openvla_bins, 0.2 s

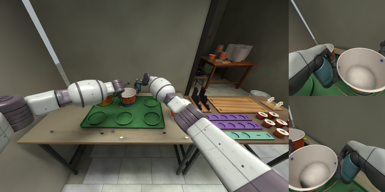R -86 -41 951, -34 79 52, -31 -61 73, 0, tips 23 46 132, 27 69 135, 9 56 79. L -231 14 866, 10 62 78, 76 46 -46, 0, tips 22 -46 133, 27 -69 136, 9 -56 79. Base. Head 0 35. Camera 1413, 0 -82 -57

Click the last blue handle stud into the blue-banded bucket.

128 128 128 128 128 128 0 128 128 128 128 128 128 128 128 128 128 128 128 128 128 128 0 127 128 128 128 128 128 128 128 128 128 128 128 128 128
